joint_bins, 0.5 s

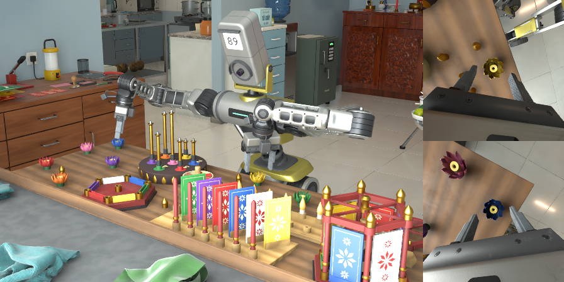R joints 143 96 -120 119 -95 108 -111, 327 -452 66, 14 -15 -98, -73 -68 0, 70. L joints 123 72 -104 133 -60 90 -60, 278 220 66, -11 -18 -98, -85 53 0, 70. Torso joints 223. Base. Camera 1665 1308 680, -70 -66 -29, -68 73 -1

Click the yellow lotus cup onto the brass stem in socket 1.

128 128 128 128 128 128 128 162 128 128 115 134 119 117 129 164 127 128 128 128
